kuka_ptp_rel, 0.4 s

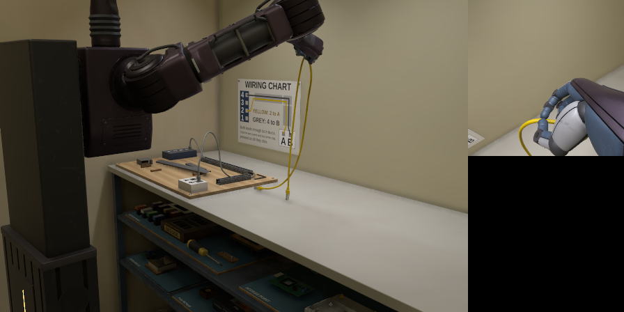R joints 123 38 -105 97 68 -59 139, 626 -80 1299, 52 65 -56, 69 -70 -18, 0, tips 15 30 91, 17 43 92, 5 38 53, -9 36 47, -19 35 43. Torso joints 737. Base. Camera -422 -962 1287, 64 74 -20, 75 -66 0

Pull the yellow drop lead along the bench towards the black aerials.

PTP_REL {A1 3.18, A2 -15.78, A3 3.54, A4 -17.41, A5 5.55, A6 -6.43, A7 0.81}
GRIP(0.4)
SET_thumb({thumb_x 0.1, thumb_y 3.0, thumb_z -1.5})
SET_index({index_x 0.9, index_y -2.8, index_z -1.7})
SET_ring({ring_x 0.0, ring_y 0.9, ring_z 0.4})
SET_little({little_x -0.3, little_y 0.0, little_z -1.1})
